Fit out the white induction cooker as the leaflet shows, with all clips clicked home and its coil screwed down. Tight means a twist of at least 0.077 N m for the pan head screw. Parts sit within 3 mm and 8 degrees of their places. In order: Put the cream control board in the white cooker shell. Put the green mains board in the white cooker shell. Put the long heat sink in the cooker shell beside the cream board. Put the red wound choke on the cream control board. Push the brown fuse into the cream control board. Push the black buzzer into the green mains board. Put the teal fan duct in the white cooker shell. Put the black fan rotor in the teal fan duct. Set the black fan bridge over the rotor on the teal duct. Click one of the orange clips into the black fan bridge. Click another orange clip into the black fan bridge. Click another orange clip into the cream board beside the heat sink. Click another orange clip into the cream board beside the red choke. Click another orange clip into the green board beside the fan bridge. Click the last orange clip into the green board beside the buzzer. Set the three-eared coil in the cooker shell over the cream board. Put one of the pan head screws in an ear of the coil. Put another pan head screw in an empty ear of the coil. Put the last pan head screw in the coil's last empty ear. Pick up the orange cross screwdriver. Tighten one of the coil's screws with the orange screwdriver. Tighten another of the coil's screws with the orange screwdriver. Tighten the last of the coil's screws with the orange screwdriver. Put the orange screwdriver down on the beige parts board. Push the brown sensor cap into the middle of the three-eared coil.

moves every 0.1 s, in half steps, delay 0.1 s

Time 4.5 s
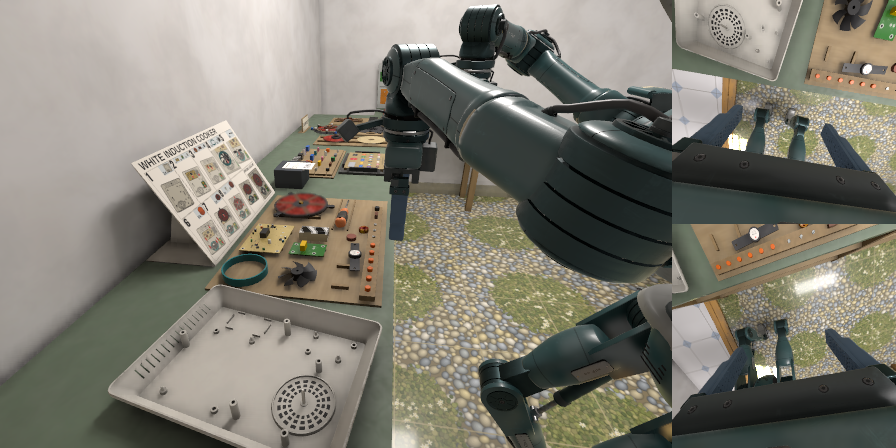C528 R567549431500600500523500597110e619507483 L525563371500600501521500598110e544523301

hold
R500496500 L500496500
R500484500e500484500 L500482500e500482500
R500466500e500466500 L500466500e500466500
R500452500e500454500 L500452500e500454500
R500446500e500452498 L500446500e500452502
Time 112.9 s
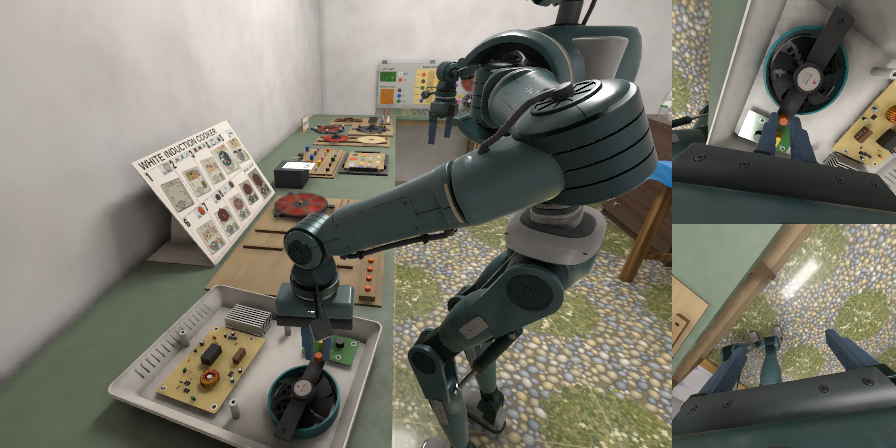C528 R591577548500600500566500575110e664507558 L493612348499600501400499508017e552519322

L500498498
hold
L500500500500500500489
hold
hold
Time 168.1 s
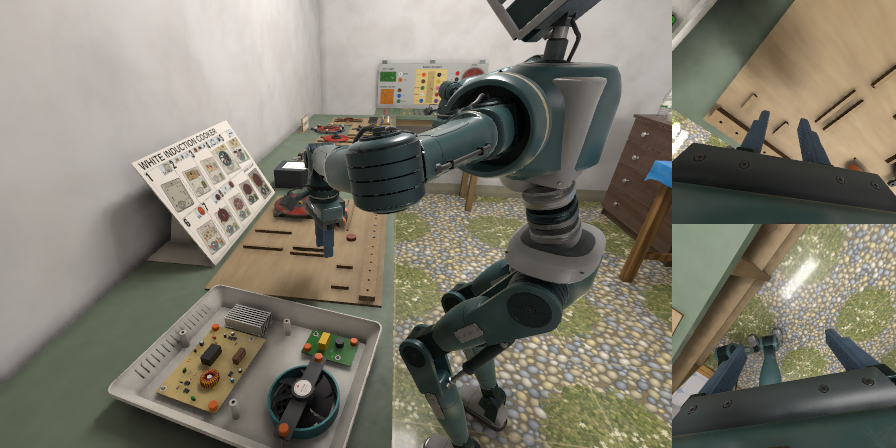C528 R596592554500600500569500572110e670523560 L493606419500600500462500592040e515534347

L471500605e432520589
L473500605
L473502605500502502500
L473502605
L473500605
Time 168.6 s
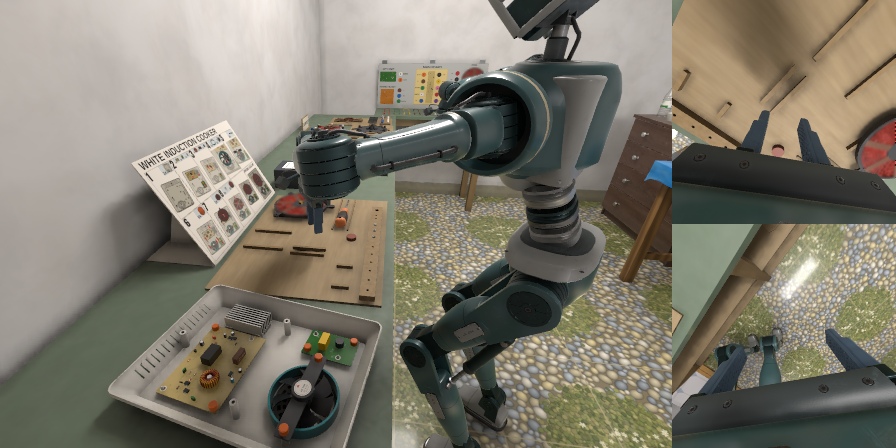C528 R596592554501600500569500572110e670522560 L485607447499600500462500593040e498540371

L473500603502502500500
L473500605
L473502603
L473502605e494504607
L473502603e502498604
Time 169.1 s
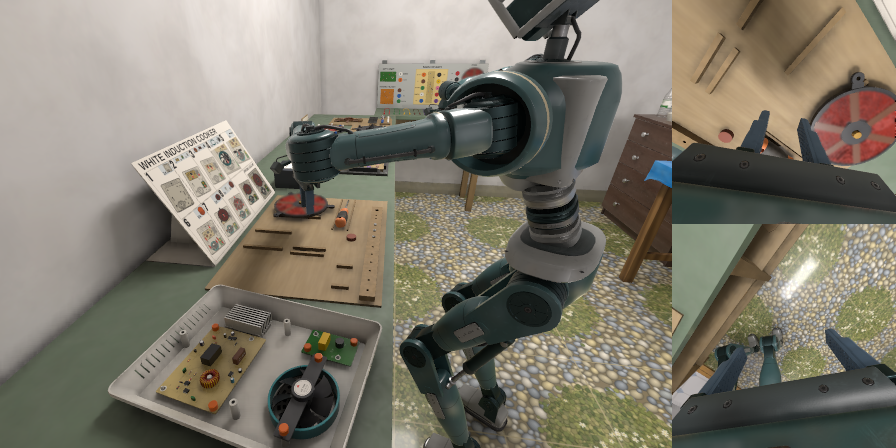C528 R596592554501600500569500572110e670522560 L478607475500600500463500593040e491544399

L473500603
L475500601500502500500
L475500601
L476504591
L483518560
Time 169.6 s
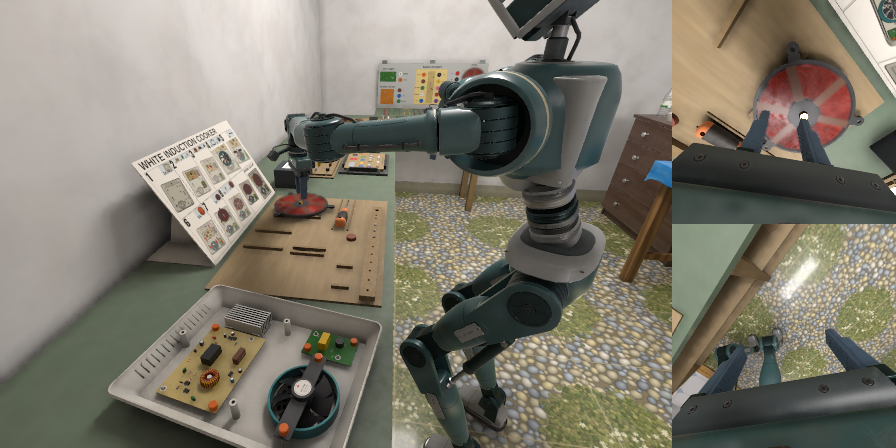C528 R596592554501600500569500572110e670522560 L471607501500600500464500593040e495545429

L490528527
L495524507
hold
hold
hold
L500514500500500500492
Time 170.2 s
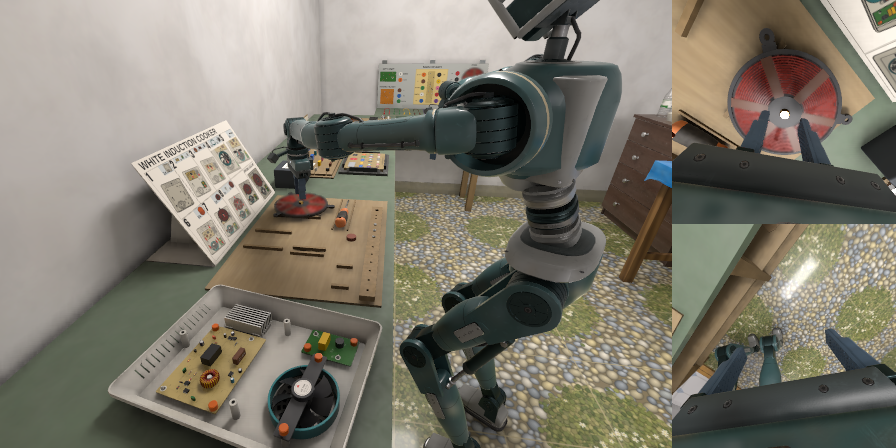C528 R596592554500600500569500572110e670522560 L469611507500600500464499593040e500546440

L500528502
L500534502
L500528502
L500516500
hold
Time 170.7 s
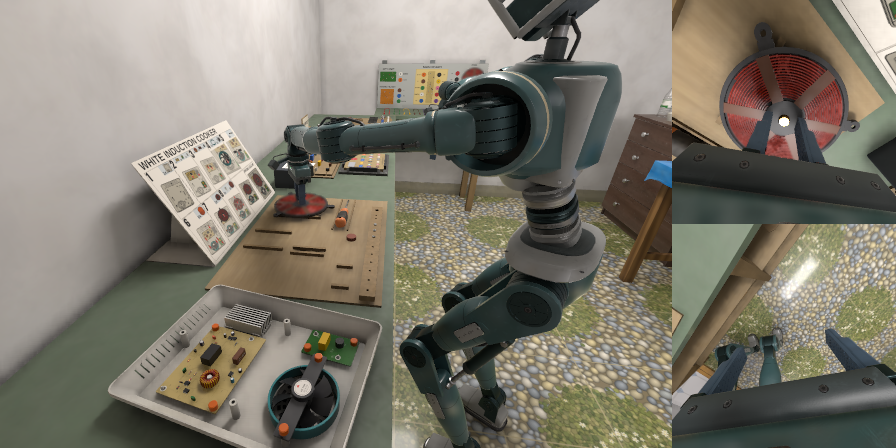C528 R596592554500600500569500572110e670523560 L469617508500600500464499593032e501549441

L500500500
L500500500500500500476
hold
hold
hold
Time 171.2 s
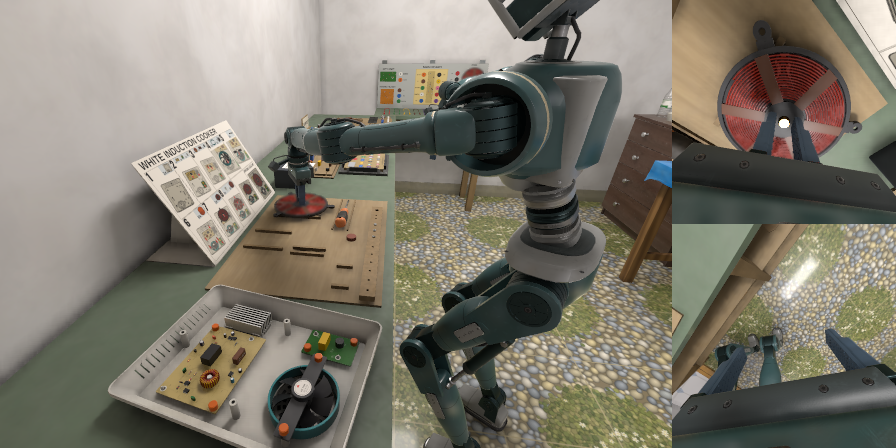C528 R596592554500600500569500572110e670523560 L469617508499600500464499593018e502550441

hold
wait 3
L500482500
L500460500
L500432496
L499420488500498500500
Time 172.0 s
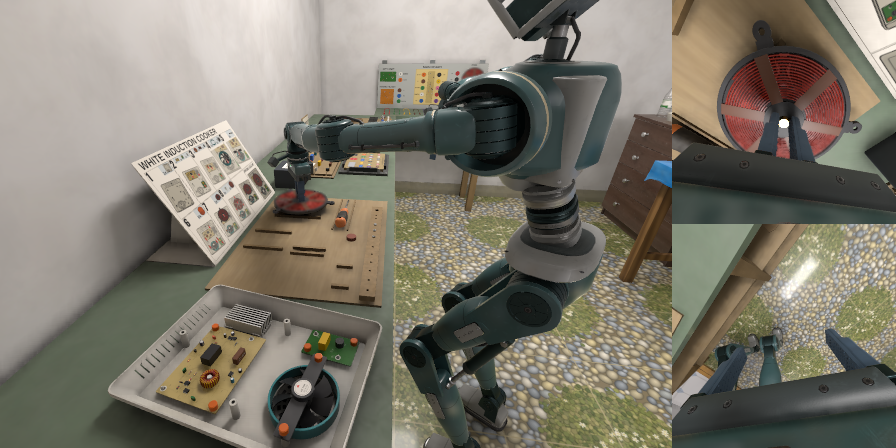C528 R596592554501600500569500572110e670523560 L469612507500600500464500593015e501548440

R500500500 L497436470500484500500
L496464452500470500500
L494488438500462500500
L494496432500462500500
L496500430500462500500
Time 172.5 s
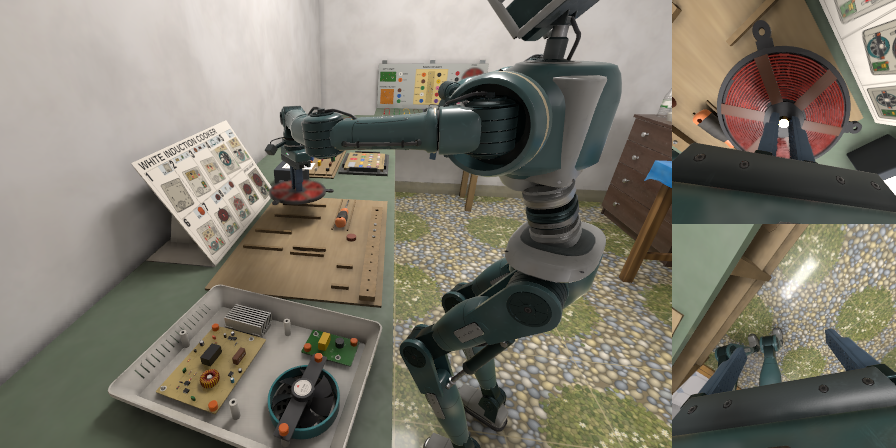C528 R596592554500600500569500572110e670523560 L468601496499600501444499583015e494542428

L494498430500462500500
L493498428500462500500
L493498428500462500500
L493498428500462498500
L493498428500462498500
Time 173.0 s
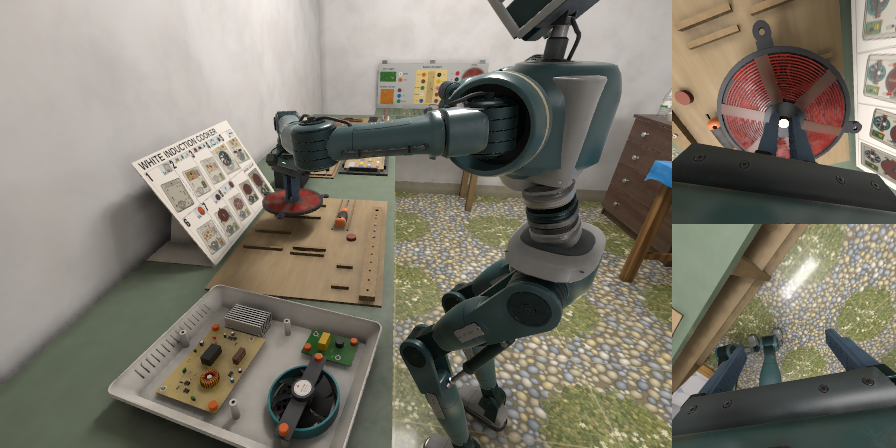C528 R596592554500600500569500572110e670523560 L467601477499600501419499559015e491542408

L494498430500462500500
L494498430500462500500
L494498430500462500500
L493498428500460500500
L493498428498462500500
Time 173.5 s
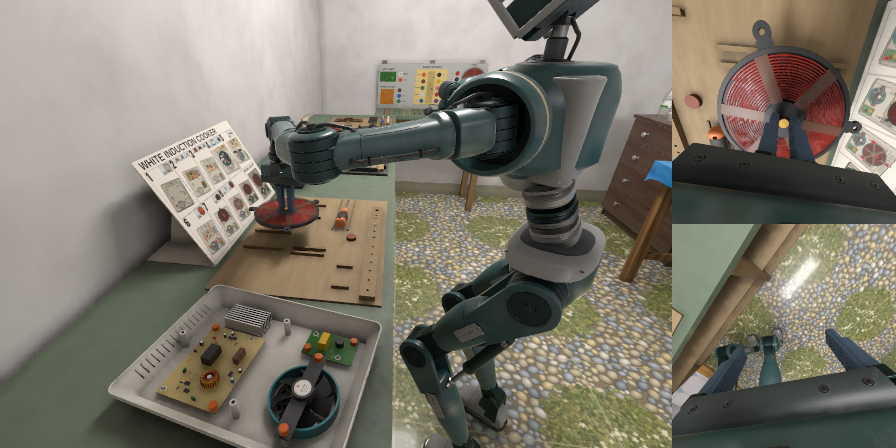C528 R596592554500600500569500572110e670523560 L465601459499600501404499527015e492542391

L494500430498462498500
L496500430500462500500
L494498430500462500500
L494496430500462500500
L494498430500462500500
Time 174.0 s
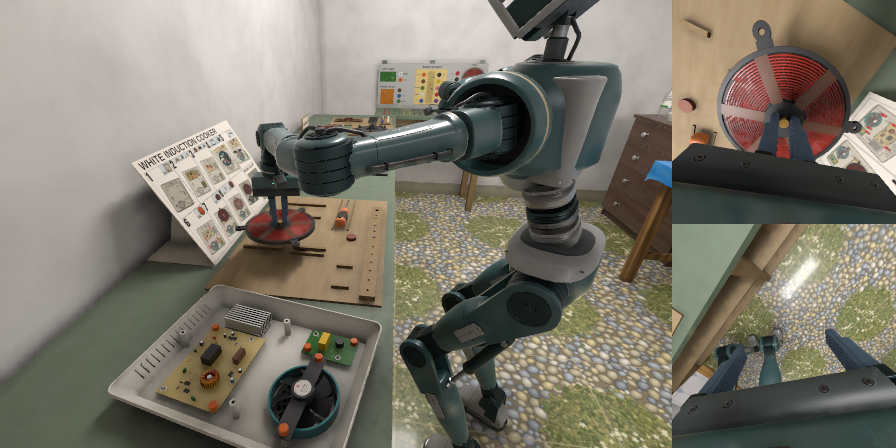C528 R596592554500600500569500572110e670523560 L464601440499600500400499491015e496540375

L493498428500462500500
L493498428500462500500
L494498430500462500500
L494500430500462500500
L494498430500462500500
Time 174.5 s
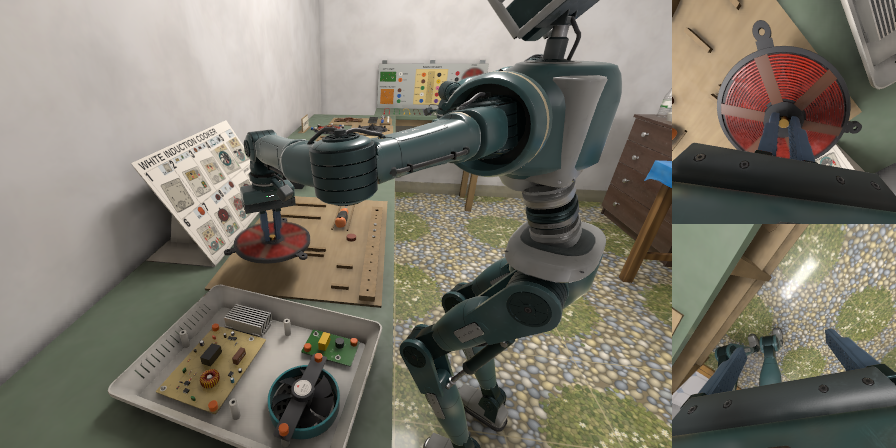C528 R596592554500600500569500572110e670523560 L462601421499600500410499457015e503538361

L495498428500462500500
L496498430500462500500
L494498430498462500500
L491498428498462500500
L494498430500462500500
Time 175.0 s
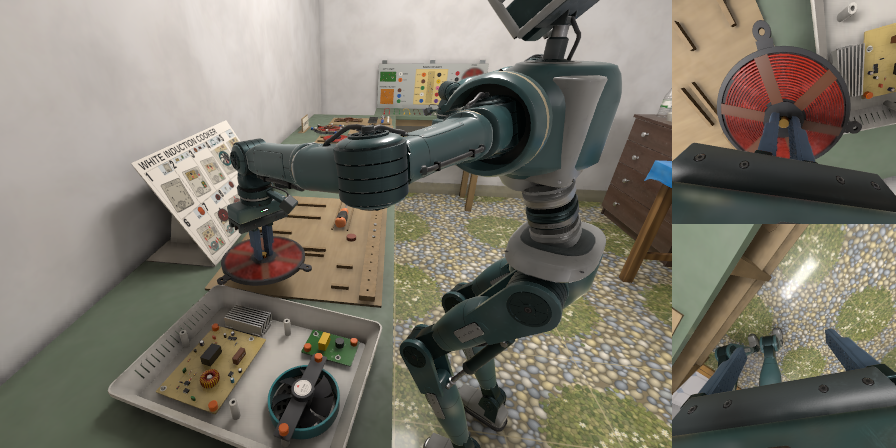C528 R596592554500600500569500572110e670523560 L460601402499600500430499428015e511535351

L495498428500462500500
L493498428500462500500
L493498428500462500500
L494498430500462500500e524498478
L494498430500460500500
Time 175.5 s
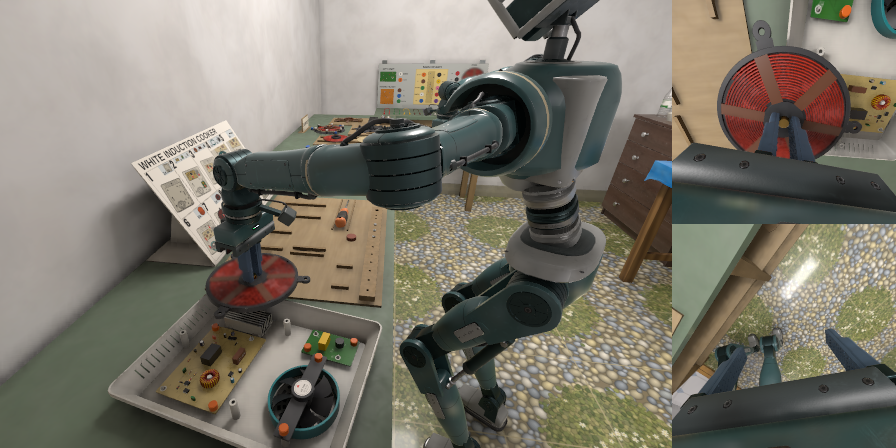C528 R596592554500600500569500572110e670523560 L459601383499600500459500409015e519531344

L494498430500462500500
L493498428498462500500
L494498430498462500500
L494498430500462500500
L494498430500462500500
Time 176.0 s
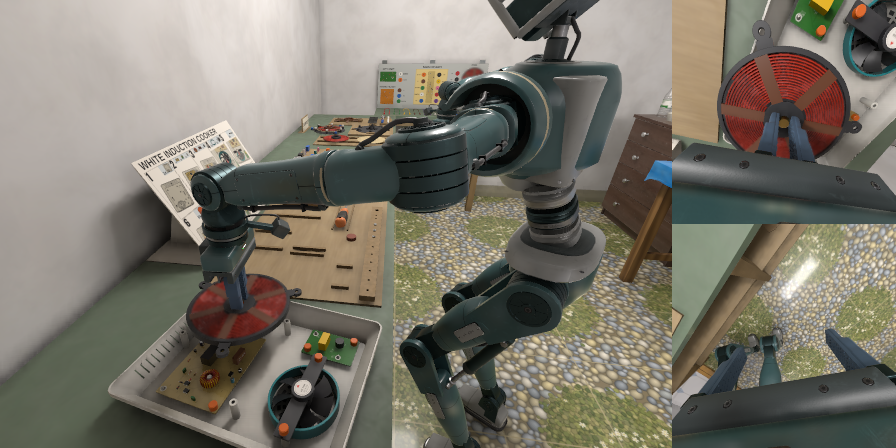C528 R596592554500600500569500572110e670523560 L457602365500600499494499400015e525530339

L494504438500466500500
L495512450500472500500
L497526470498484500500
L499534490
L500526500
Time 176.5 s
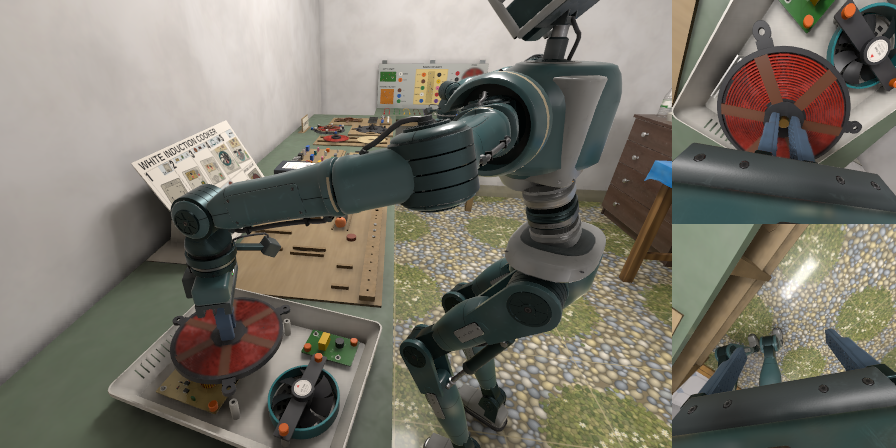C528 R596592554500600500569500572110e670522560 L456606352500600499518499402015e526529338

hold
hold
hold
hold
L500506502502500502500
L502516502
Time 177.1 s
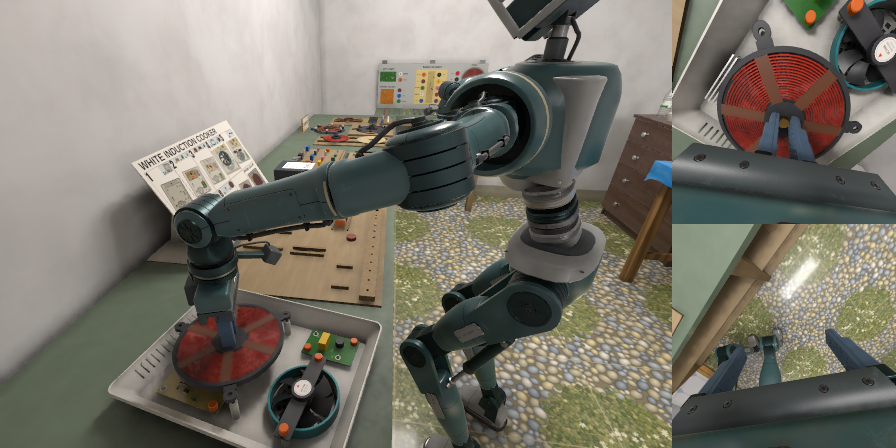C528 R596592554501600500569500572110e670522560 L456608352500600499518499402015e525530339

L502518500502498500500
L500514500
L500506500500500500500
hold
hold
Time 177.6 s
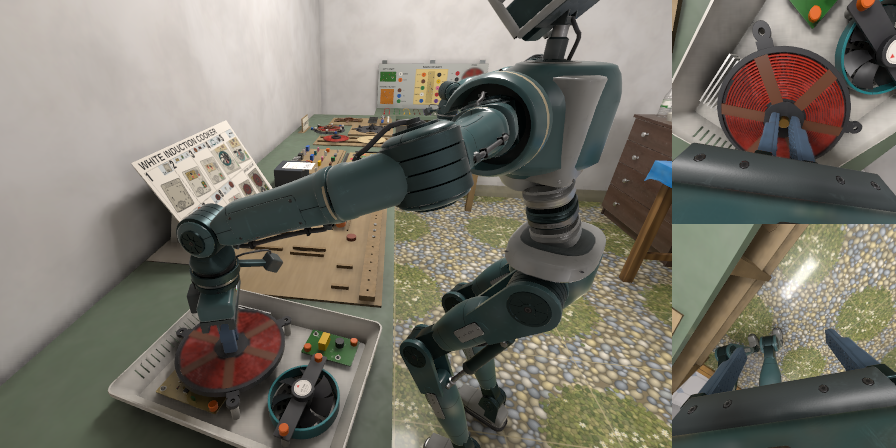C528 R596592554500600500569500572110e670522560 L456612352499600500518500402015e525530339

L500502500500500500511
hold
hold
hold
L504490504500500500507
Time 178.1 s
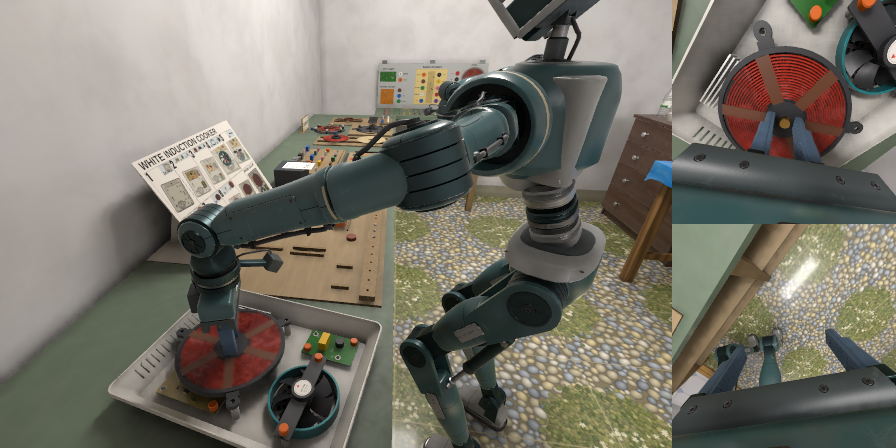C528 R596592554500600500569500572110e670522560 L456612352499600500518500402026e525530339

L509472509
L521466530e523498486
L542480562500502500500e523500486
L558494585
L565500592500502498500
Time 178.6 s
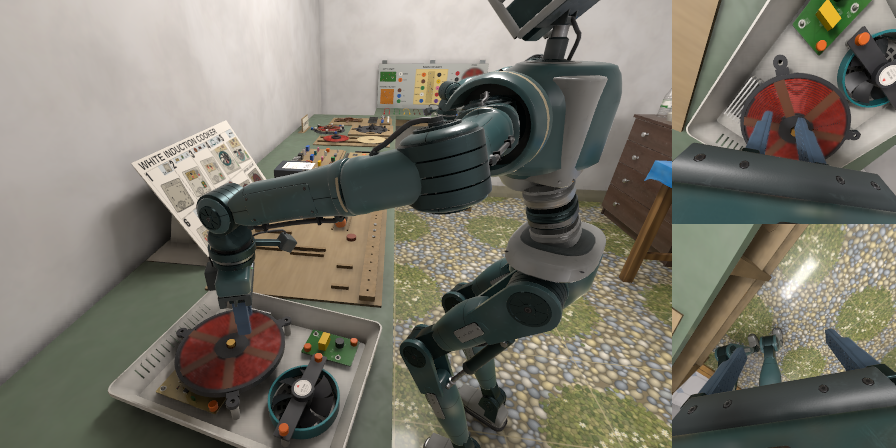C528 R596592554501600500569500572110e670523560 L463607362499600500517500402033e529529337

L565500592
L565502594500502500500
L565502594
L565500594502502500500e487508507
L565500592502504498500e477514512
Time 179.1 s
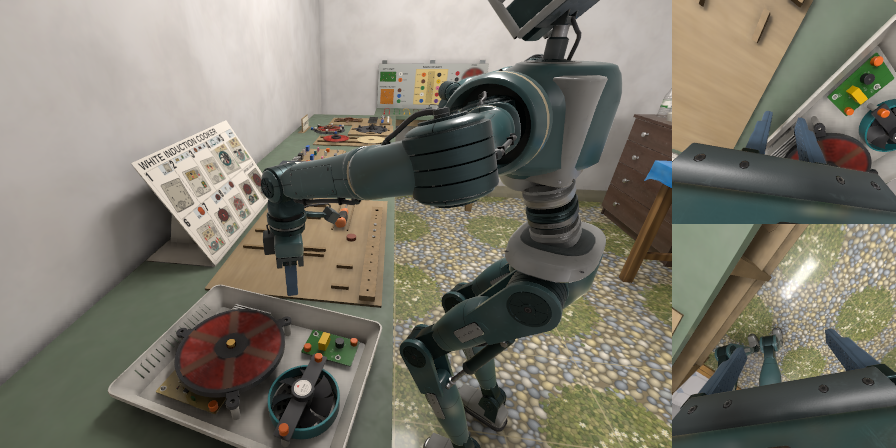C528 R596592554501600500569500572110e669522560 L480607387499600500516500401033e530527336

L565500594e468514519
L563500593e460514524
L565502592500502500500
L565500594
L565500594
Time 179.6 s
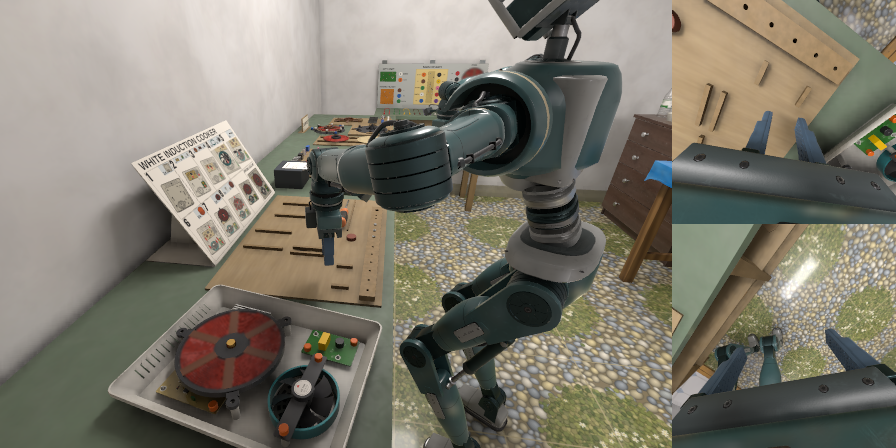C528 R596592554501600500569500572110e669522560 L497607412499600500513500401033e521531342

L565500594500502498500
L565500594
L565500594502502500500
L565500592502502500500
L565502592e444534616
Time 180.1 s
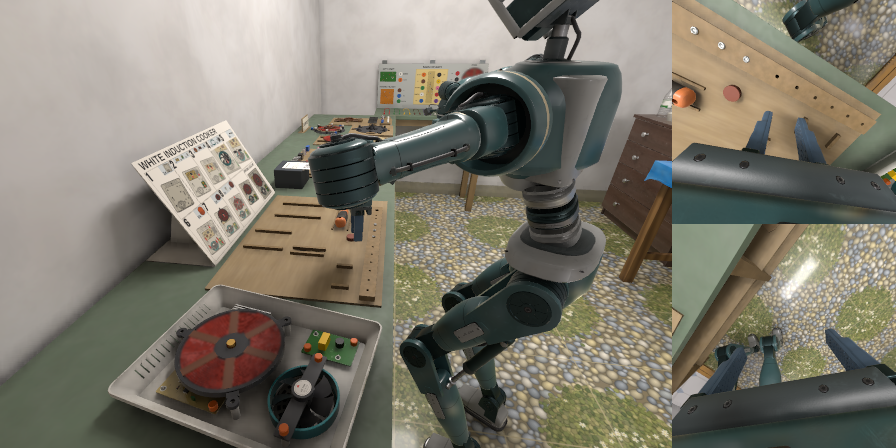C528 R596592554501600500569500572110e669522560 L514607437500600500512500401033e503540361

L560504589500502500500e453528619
L547516570
L526532538
L509536509
L502520500
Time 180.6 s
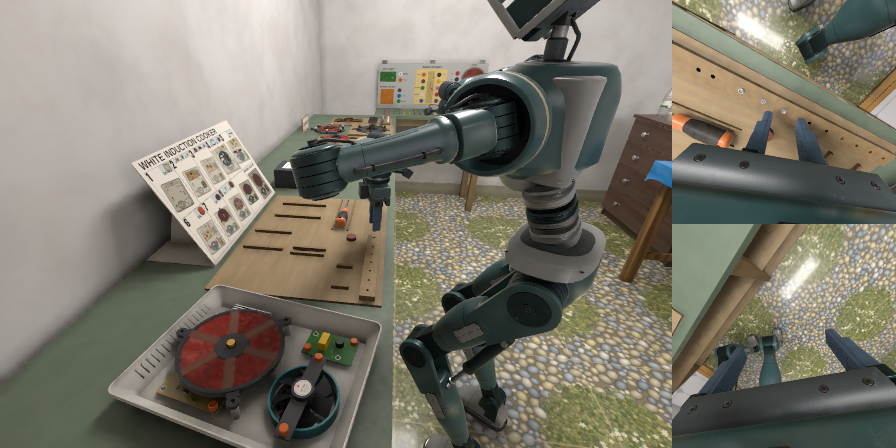C528 R596592554500600500569500572110e670523560 L526612453500600500510500401033e493548387

hold
hold
hold
L498514500500500500492
L498526500
L500530500500500498500
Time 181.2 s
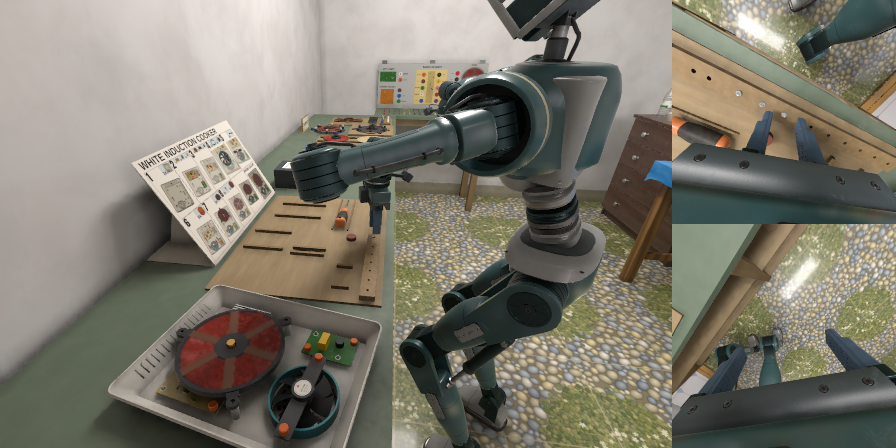C528 R596592554500600500569500572110e670523560 L526614453500600500511500401028e493549387

L500524500
hold
L500504500
hold
L500500500500500500475
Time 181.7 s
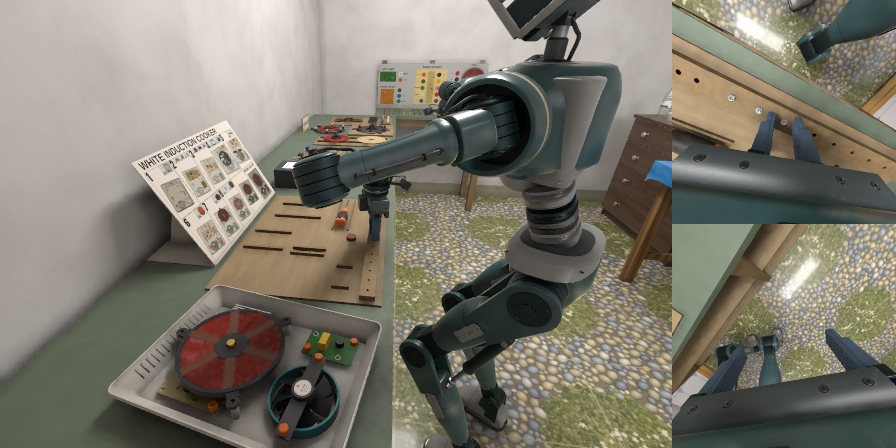C528 R596592554500600500569500572110e670523560 L526619453501600500511500401025e494551387

hold
hold
hold
hold
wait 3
L500484500
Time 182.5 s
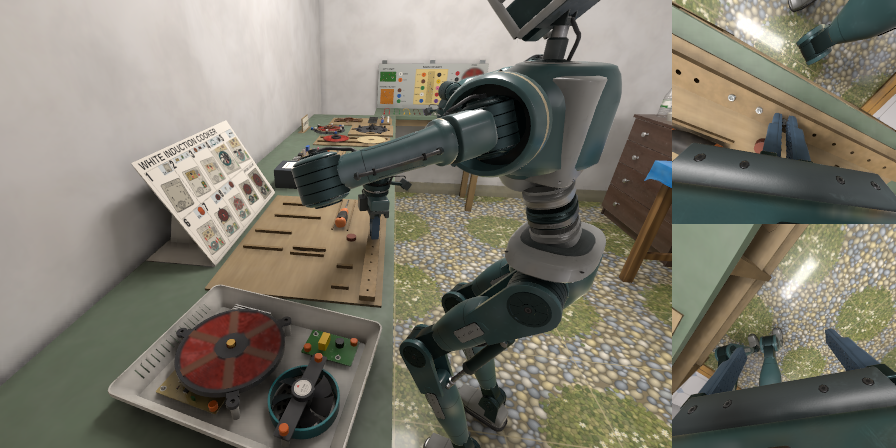C528 R596592554500600500569500572110e670523560 L526619453501600500511500401008e494551387

L500464500
L498442498
L495428492
L481432468500496500500
L466450439500492500500
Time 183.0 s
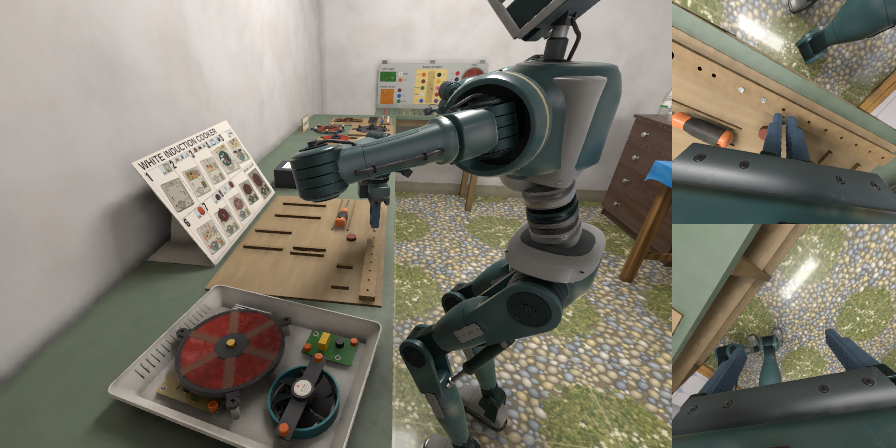C528 R596592554500600500569500572110e670523560 L525608453501600500511500401008e493547385

L452474416500490500500
L447492408500490500500
L447500406498490500500
L447502406498490500500
L447500406500490500500
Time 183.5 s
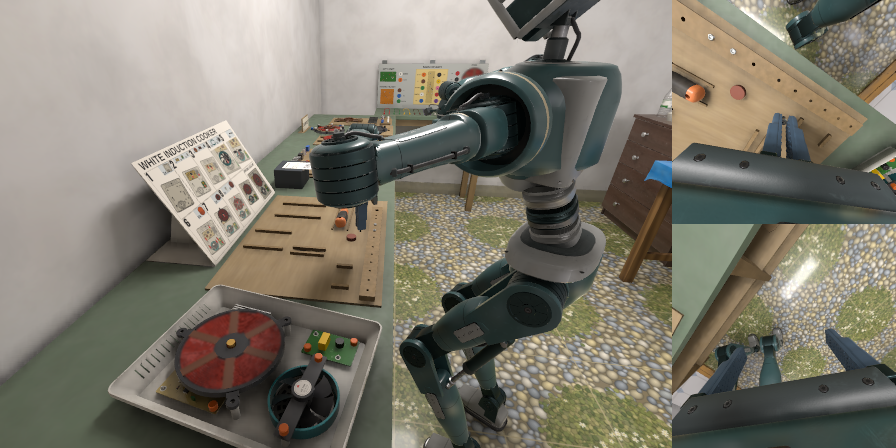C528 R596592554500600500569500572110e670523560 L514601432501600501519501402008e505538358

L447500406500488500500
L445500407500488500500e576474435
L445500407498490500500
L447500406500490500500
L447500406500490500500
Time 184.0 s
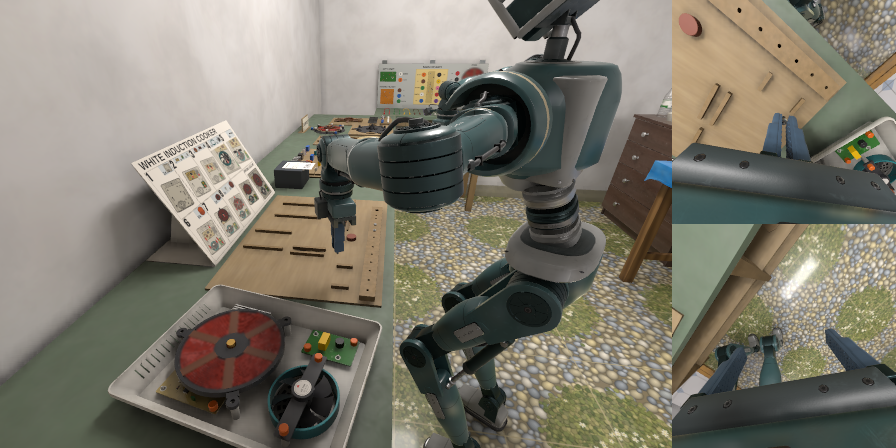C528 R596592554500600500569500572110e670522560 L500601407501600501529501404008e525530339

L447500404498488500500
L447500406498488500500e539490482
L447500408500490500500e533498485
L447500408500490500500e527500487
L452504416500490502500
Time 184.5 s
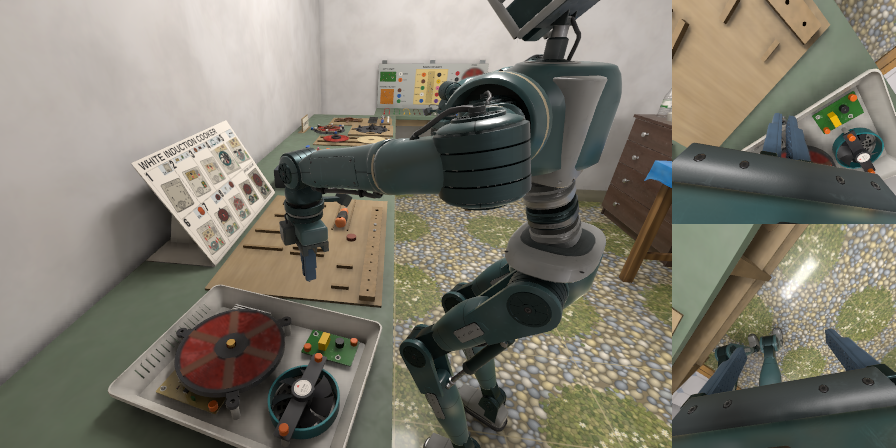C528 R596592554500600500569500572110e670523560 L486601383501600501538501408008e537527333

L460512431498492502500
L476526460498496500500
L491534485
L498526498
L500510500
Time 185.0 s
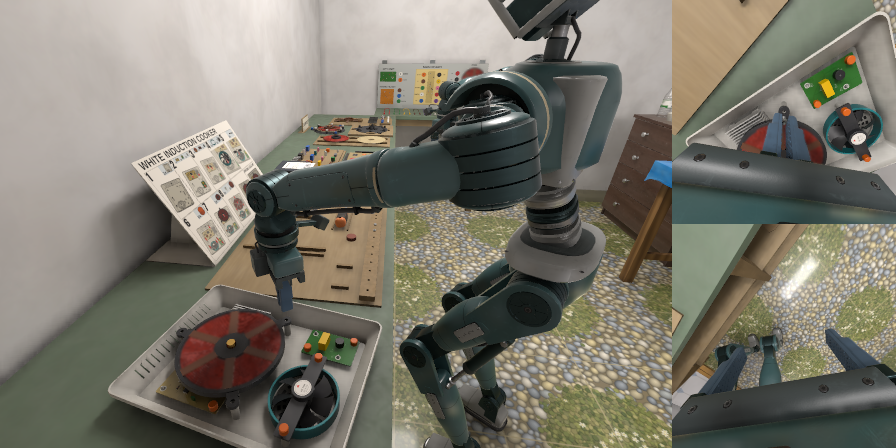C528 R596592554500600500569500572110e670522560 L477606368501600501543500410008e538526333

hold
hold
L500510500500498500500
L502518500
L502522500
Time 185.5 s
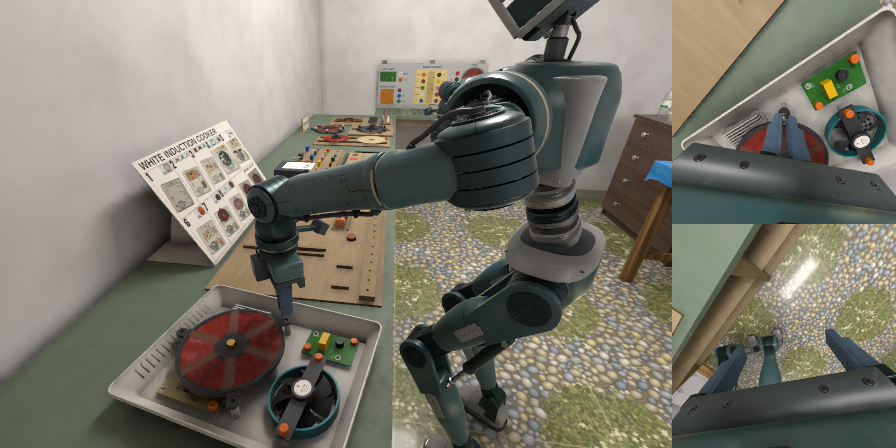C528 R596592554500600500569500572110e670522560 L477608368500600501544500410008e537526333

L500518500
hold
hold
hold
L500500500
L500496502
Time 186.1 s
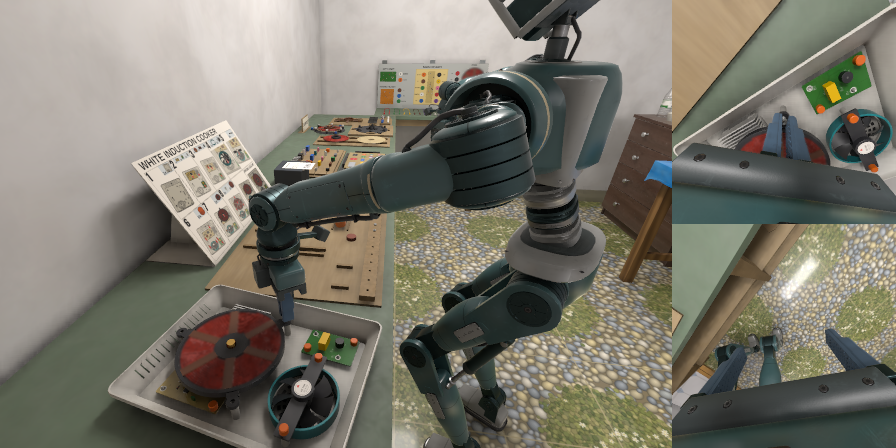C528 R596592554500600500569500572110e670522560 L477610368500600500544500410008e536526333

hold
hold
L500504500
L500508500
L500508500
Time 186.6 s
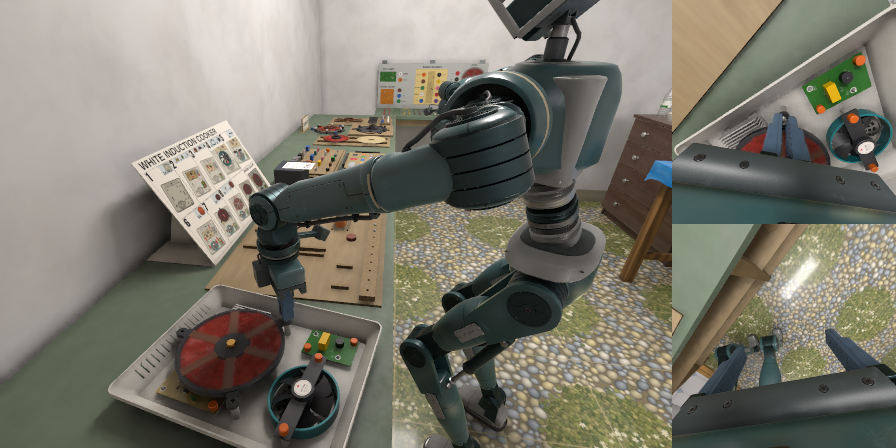C528 R596592554500600500569500572110e670522560 L477610368500600500544500410008e536526333

hold
hold
L500500500500542500500e504506498
L500500500502582500500
L500500500502600500500
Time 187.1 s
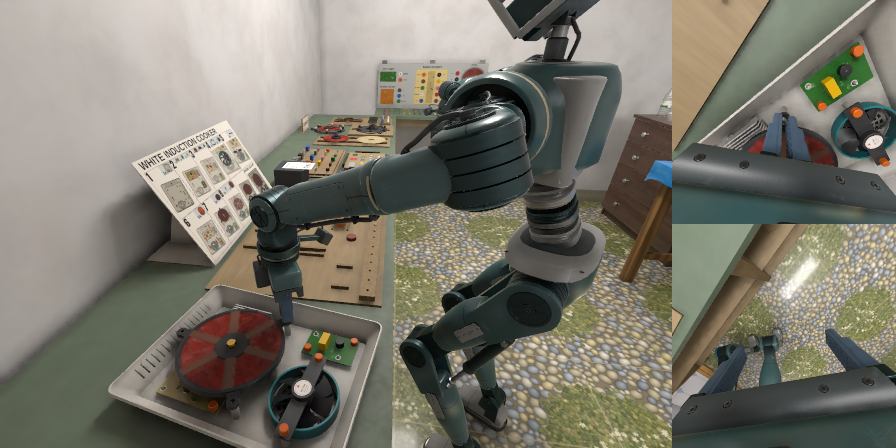C528 R596592554501600500569500572110e670523560 L477611368500600500525500403008e536527333

L500500500500602500500e500500500
L500500500500604502500
L500500500502602500500
L500500500502602500500e498506500
L500500502502602500500
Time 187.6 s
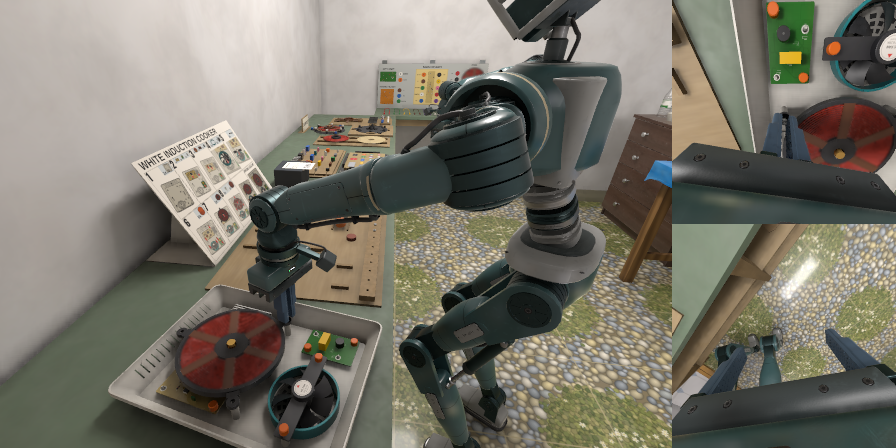C528 R596592554500600500569500572110e670523560 L477611368500600500438501422008e536527333

L500500502502602500500
L500500502500602500500
L500500502500602500500e500504500
L500500502502602500500
L502500502502604500500
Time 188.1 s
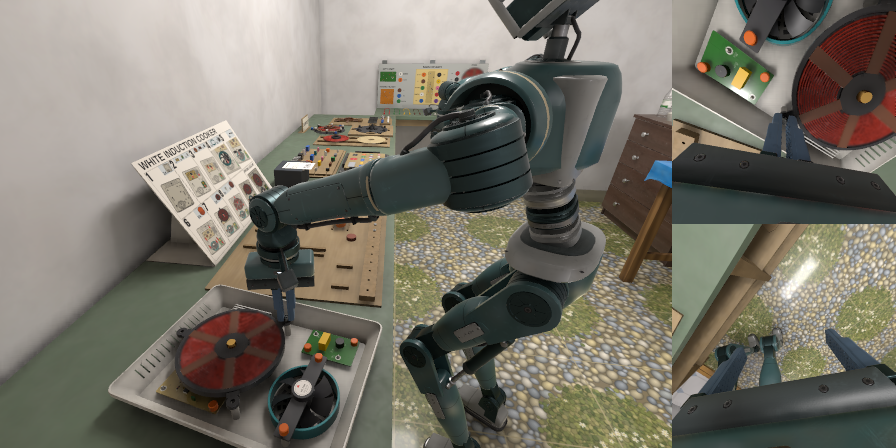C528 R596592554501600500569500572110e669522560 L477611368500600500400500503008e536527333

L502500502502596498500e500500500
L502500502500560498500
L502500502500522500500
hold
hold
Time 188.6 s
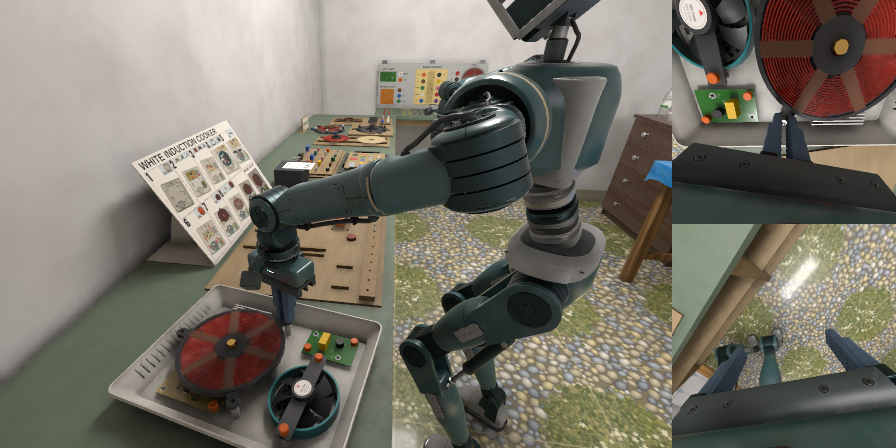C528 R596592554500600500569500572110e670523560 L477611368500600500417500555008e536527333

L502500502502500498511
hold
hold
hold
L500496500500498500514
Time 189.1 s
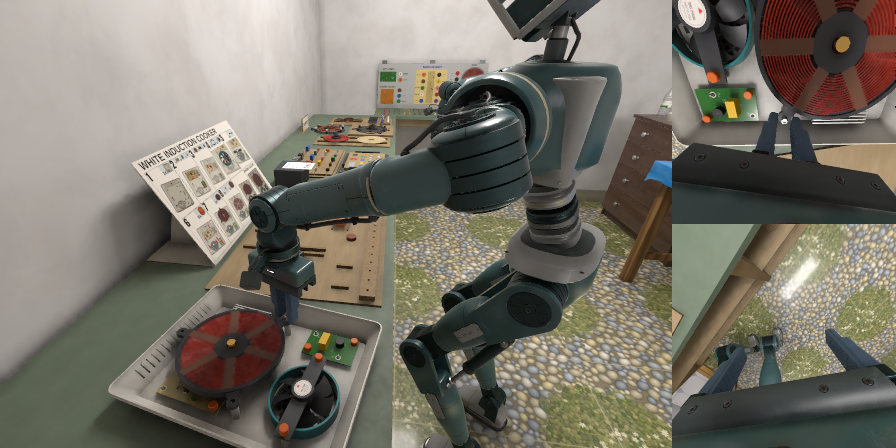C528 R596592554500600500569500572110e670523560 L477611368501600501417500555019e536527333

L502482504498496500500
L507470511498492500500
L515478527500480500500
L524492544500470500500
L527500552500464500500
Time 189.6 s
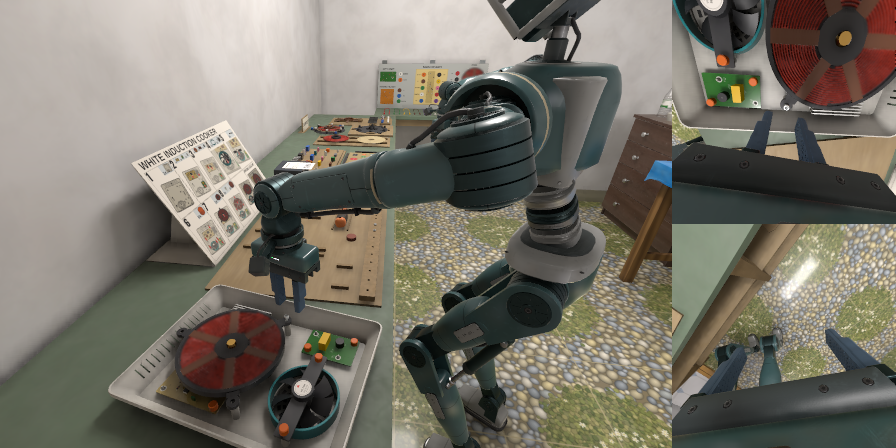C528 R596592554500600500569500572110e670523560 L480607372501600500411500546033e537527333

L529500556500462500500e494508501
L529500556500462500500
L529500556500462500500
L529500554500460500500
L529500556500460500500
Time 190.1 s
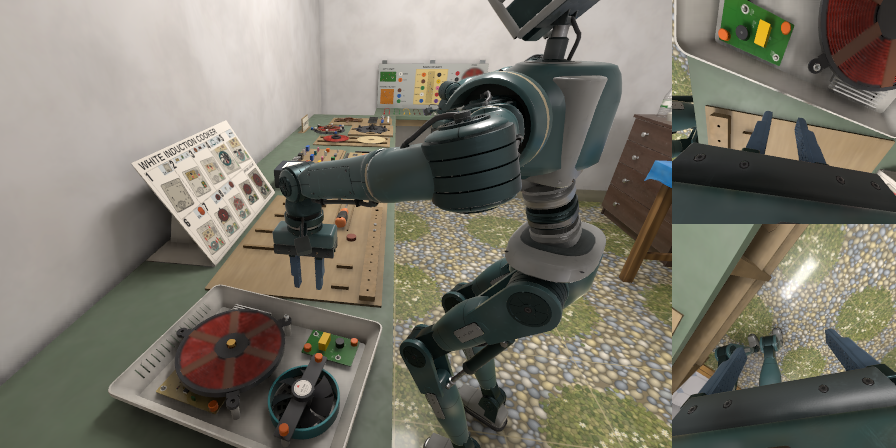C528 R596592554500600500569500572110e670523560 L487607387500600500401500514033e534528334

L529500556500462500500
L529500554500462500500
L529500556500462500500
L529500556500462500500
L529500556500462500500
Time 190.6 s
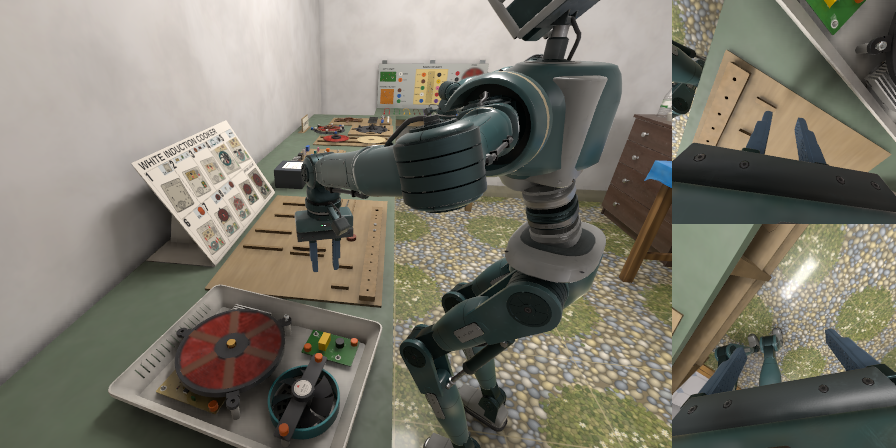C528 R596592554500600500569500572110e670523560 L495607401500600500402500479033e528529337

L527500554500460500500
L529500554500460500500
L529500556500462500500
L529500556500462500500
L529500556500462500500
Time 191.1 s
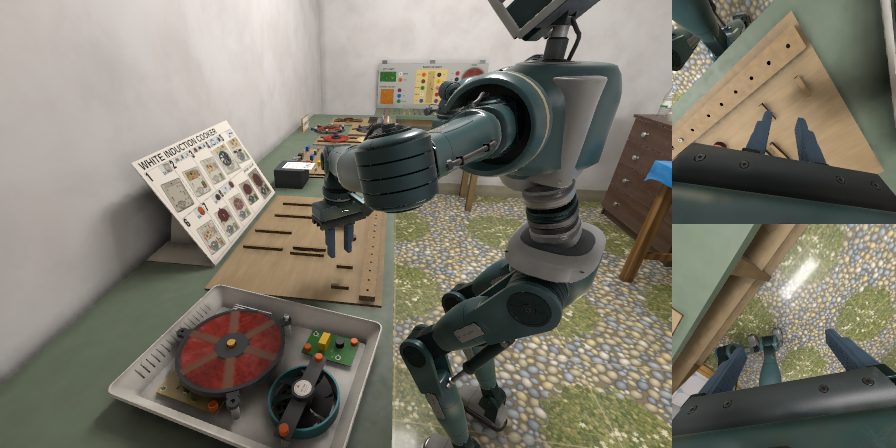C528 R596592554500600500569500572110e670523560 L503607416500600500416500446033e518533344

L529500556500462500500
L529500554500462500500
L529500554502460500500
L529500556500460500500
L529500556500462500500e459514558
